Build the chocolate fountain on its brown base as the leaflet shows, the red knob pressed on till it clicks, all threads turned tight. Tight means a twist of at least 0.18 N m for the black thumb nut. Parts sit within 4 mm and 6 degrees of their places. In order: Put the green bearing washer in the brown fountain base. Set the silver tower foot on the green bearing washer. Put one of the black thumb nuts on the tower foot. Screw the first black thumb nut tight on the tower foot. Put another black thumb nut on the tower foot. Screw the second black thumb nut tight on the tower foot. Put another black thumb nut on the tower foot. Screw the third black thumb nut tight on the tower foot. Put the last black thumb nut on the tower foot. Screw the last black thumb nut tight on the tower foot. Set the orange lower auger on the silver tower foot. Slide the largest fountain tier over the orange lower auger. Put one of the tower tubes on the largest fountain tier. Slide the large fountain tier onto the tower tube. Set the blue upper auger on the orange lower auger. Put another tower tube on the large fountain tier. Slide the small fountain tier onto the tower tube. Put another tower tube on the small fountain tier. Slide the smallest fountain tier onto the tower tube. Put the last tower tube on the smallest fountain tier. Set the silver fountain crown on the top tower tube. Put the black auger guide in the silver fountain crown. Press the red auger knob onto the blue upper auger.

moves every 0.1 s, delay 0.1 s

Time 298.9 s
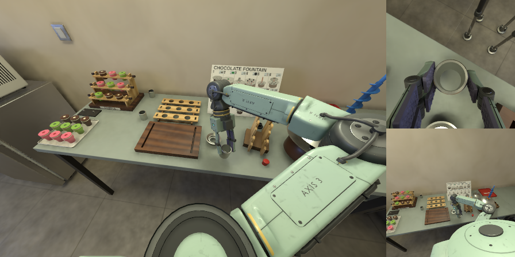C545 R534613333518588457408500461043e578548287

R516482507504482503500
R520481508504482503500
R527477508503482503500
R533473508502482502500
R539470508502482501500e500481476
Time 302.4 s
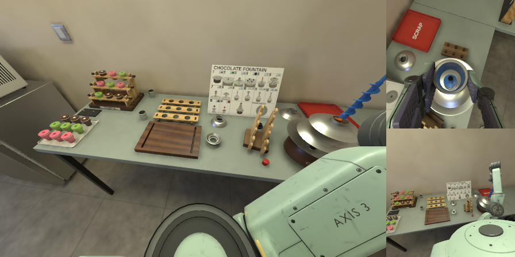C545 R638521344555582512521500402043e573529275

R500527500
R500523500
R500517500
R500513500
R500513500
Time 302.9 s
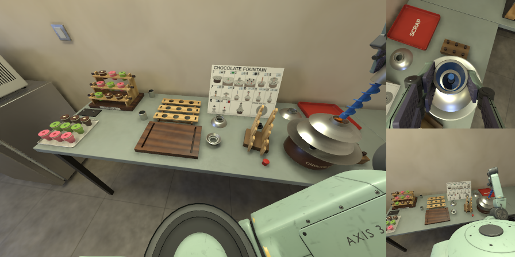C545 R638534344556582512521500402043e580537269

R500512500
R500513500
R500515500
R500517500
R500522499e508517493
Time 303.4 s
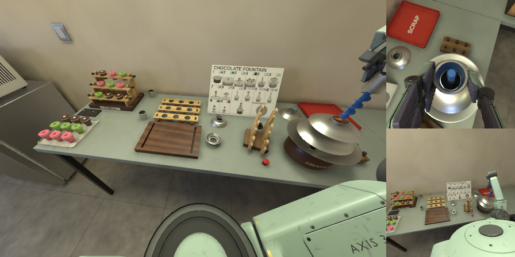C545 R638541345556582512521500402043e583541266

R500527499
R500530500
R500530500
R500530500e505511486
R500530500e504507486
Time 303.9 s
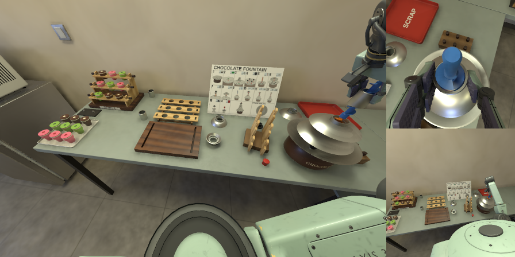C545 R638556344556582512521500402043e587551261

R500527499
R500525499
R500519500
R500512500
R500508500
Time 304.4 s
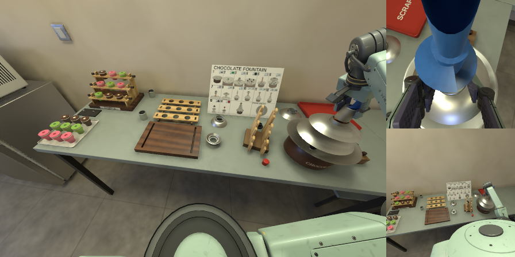C545 R639570344556582512521500402043e589556256

R500507500
R500504500
hold
hold
R500501500500500500515
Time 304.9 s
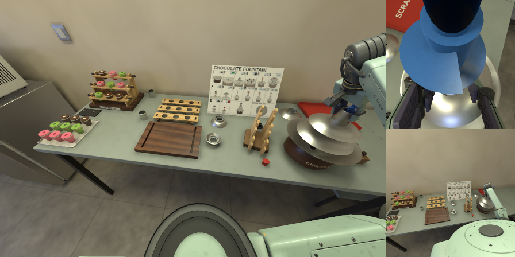C545 R639573344556582512521500402043e590558255

hold
hold
hold
hold
hold
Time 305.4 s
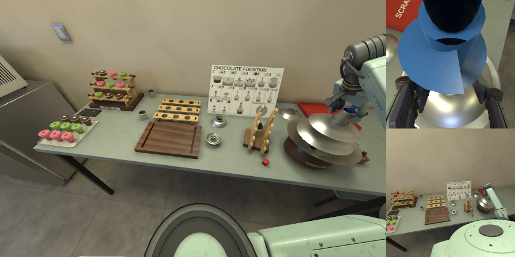C545 R639573344556582512521500402058e590558255

R496498499
R488495497
R479491496501500500500e497487490
R472489494e496483488
R469488493
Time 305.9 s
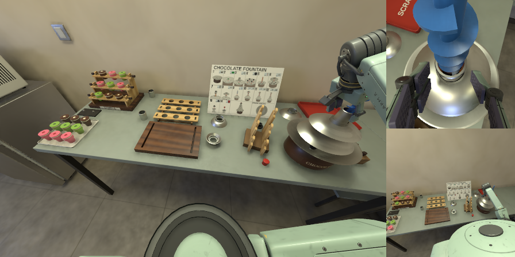C545 R632570343556582512521501402058e589555253

R468488494
R469491499499500501506e496487498
R471495505499501502500e493481503
R474499509499501503500e494485508
R480502509499499504500
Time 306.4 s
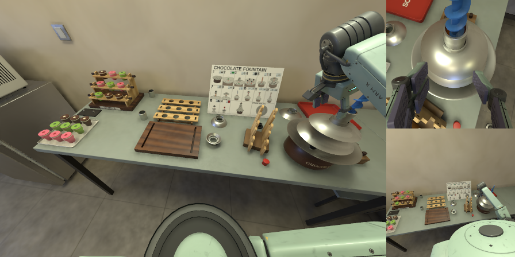C545 R615565342555583512520500402064e587547250

R486503507499499504500
hold
R499501501500500501500
hold
hold
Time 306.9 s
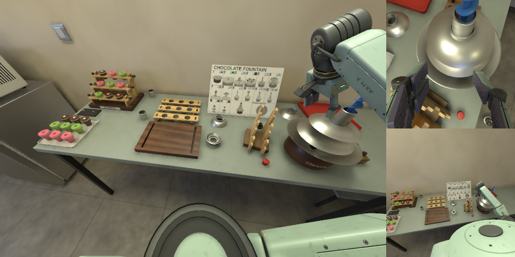C545 R611566345552585511521500402064e586546253

B504500500
B513500500
B527500500
B541500500
B551500500
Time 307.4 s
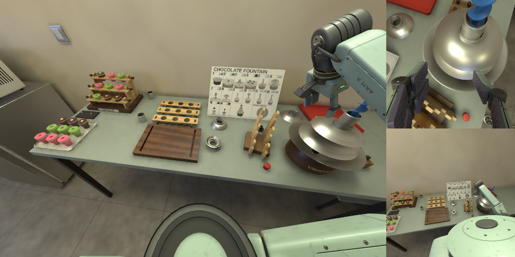C545 R611566345551585512521501402064e586546251

B557500500
B561499500
B560499500
B556499500
B548500500
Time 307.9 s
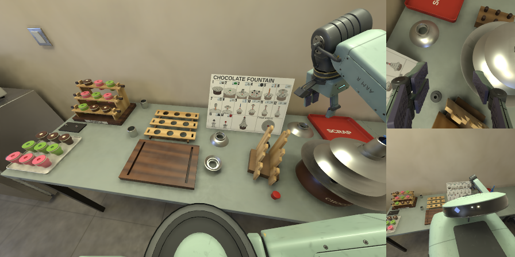C545 R611567345551585511521500402064e586546253

B537500500
B523500500
B509500500
hold
hold
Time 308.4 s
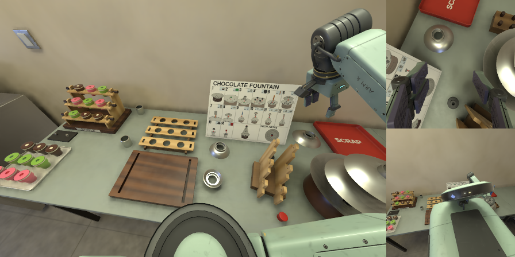C545 R611567345551585511521500402064e586546253

hold
hold
hold
hold
R507508504
R516518508500499500500
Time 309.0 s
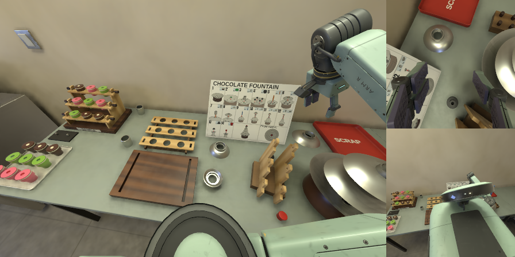C545 R611566345551585511521500402064e586546253

R524528513500498500500
R528534516500497501500
R531537517500497501500
R533538517500496500500
R533538518500496500500
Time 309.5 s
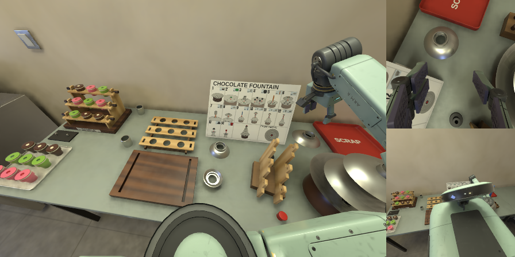C545 R623582352550586512524500403064e589554257

R533538518500497500500
R532538518501497500500
R532538517501496500500
R530536516500496500500e500524519
R529533515500497500500
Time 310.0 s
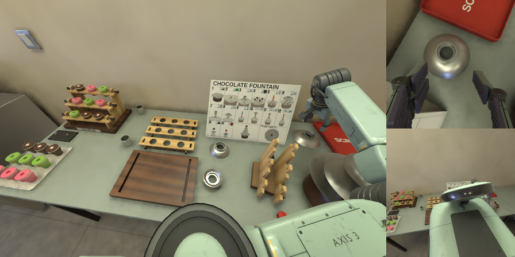C545 R639600360548586515530500404064e590565266

R523526513
R515518509
R507508504501499499500
hold
hold
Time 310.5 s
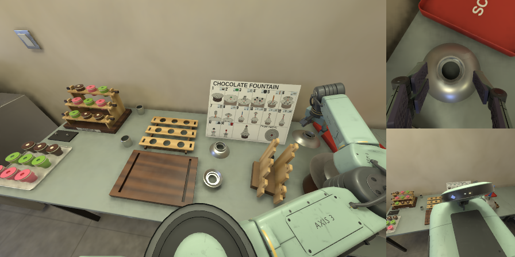C545 R651615367547587517533500406064e589572274

R500500500500500500500
hold
R501501501
R504507502
R507515503
R508519503
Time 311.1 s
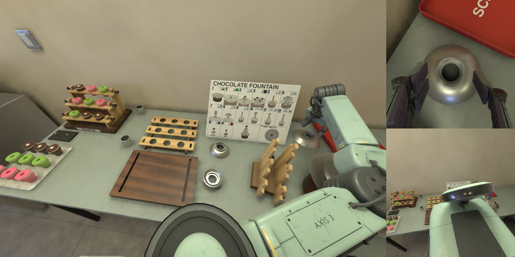C545 R652615367547586517533500406064e588573274

R508519503
R506516502
R504511502
R502505501
hold
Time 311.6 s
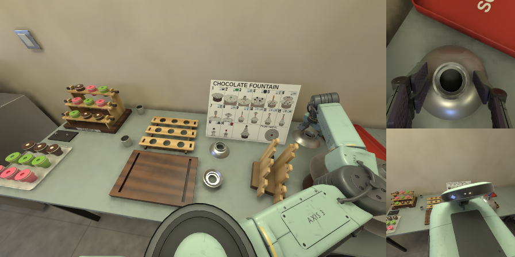C545 R656624369547587517533500406064e588577277

hold
R500500500500500500481
hold
hold
hold
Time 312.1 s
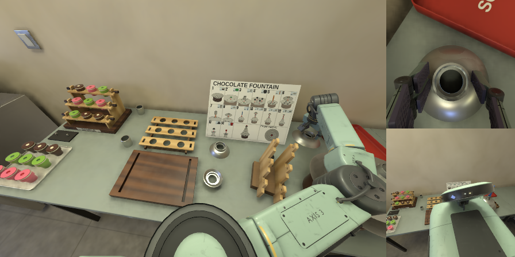C545 R656625369547586517533500406057e588577277

hold
hold
hold
hold
hold
